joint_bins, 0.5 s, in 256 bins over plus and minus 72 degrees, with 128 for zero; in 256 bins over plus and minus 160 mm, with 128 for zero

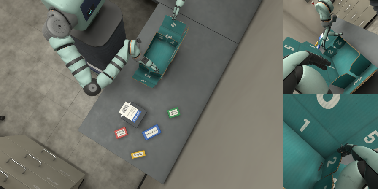R joints 61 42 -68 118 58 -108 122, 469 -86 868, 6 0 -100, 100 -5 6, 81, tips 13 -31 89, 18 110 90, 3 111 91. L joints 43 67 -25 99 136 -88 -30, 471 248 982, 6 -13 -99, -8 99 -14, 81, tips 13 11 103, 18 -89 104, 3 -90 105. Torso joints 246. Base. Camera 612 -402 1888, -8 14 -99, 87 50 0

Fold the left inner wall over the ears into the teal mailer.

128 128 128 128 128 128 128 255 127 128 127 128 128 128 128 128 128 118 129 135 123 135 128 116 209 128 116 129 128 138 128 128 137 128 128 128 128 128
